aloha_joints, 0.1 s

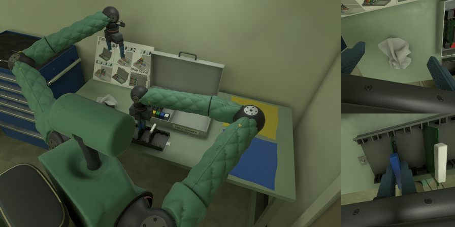R joints 99 1 -93 115 -83 83 -91, 451 263 939, 0 0 -100, 41 -91 0, 11. L joints 158 80 -136 102 104 -108 20, 605 650 1160, 0 0 -100, 0 -100 0, 110. Torso joints 565. Base. Camera -92 -423 1835, 55 49 -68, 69 -72 3
[2.751, 1.398, -2.380, 1.787, 1.808, -1.883, 0.350, 1.00, 1.736, 0.018, -1.618, 2.005, -1.447, 1.454, -1.586, 0.10, 0.565, 0.000, 0.000, 0.000]

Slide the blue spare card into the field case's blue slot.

[2.751, 1.398, -2.380, 1.788, 1.808, -1.884, 0.350, 1.00, 1.751, 0.019, -1.599, 2.000, -1.425, 1.470, -1.590, 0.00, 0.565, 0.000, 0.000, 0.000]
